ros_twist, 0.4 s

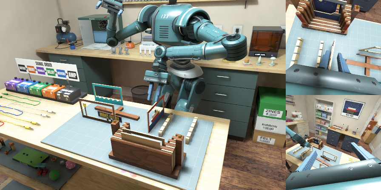R 375 -115 1302, 58 78 -23, 79 -46 41, 110. L 375 339 956, 45 29 -85, 54 -84 0, 26. Base. Camera 787 1057 1402, -40 -79 -46, -88 48 -6

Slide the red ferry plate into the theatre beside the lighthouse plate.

right_twist: {linear: {x: 0.000, y: 0.000, z: 0.000}, angular: {x: 0.00, y: 0.00, z: 0.00}}
right_gripper: {position: 0.110}
left_twist: {linear: {x: 0.006, y: 0.006, z: -0.078}, angular: {x: -0.01, y: 0.00, z: 0.00}}
left_gripper: {position: 0.026}
cmd_vel: {linear: {x: 0.000, y: 0.000}, angular: {z: 0.000}}
